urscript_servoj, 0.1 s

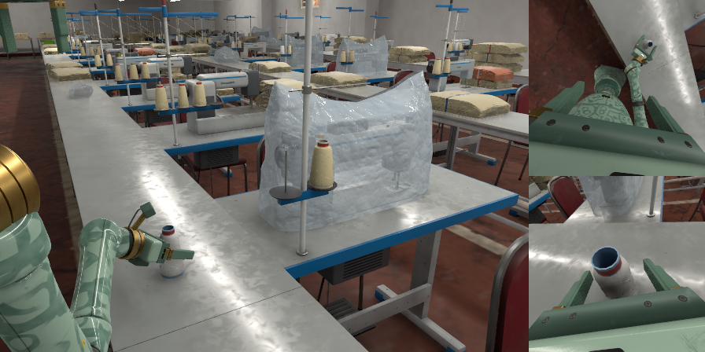R joints 14 4 -27 105 117 82 -152, 545 -182 62, 80 -32 -50, -37 -93 1, 90. L joints 149 0 -103 60 -89 134 -168, 412 -18 538, 0 0 -100, 0 -100 0, 110. Torso joints 328. Camera -205 -643 576, 89 28 -36, 29 -96 -1
servoj([0.2459, 0.0650, -0.4749, 1.8249, 2.0486, 1.4261, -2.6521]) # right
rq_move(47) # right
servoj([2.5919, -0.0041, -1.7910, 1.0448, -1.5529, 2.3409, -2.9318]) # left
rq_move(0) # left
set_torso([0.328])

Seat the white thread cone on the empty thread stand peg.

servoj([0.2489, 0.0675, -0.4756, 1.8070, 2.0552, 1.4105, -2.6350]) # right
rq_move(51) # right
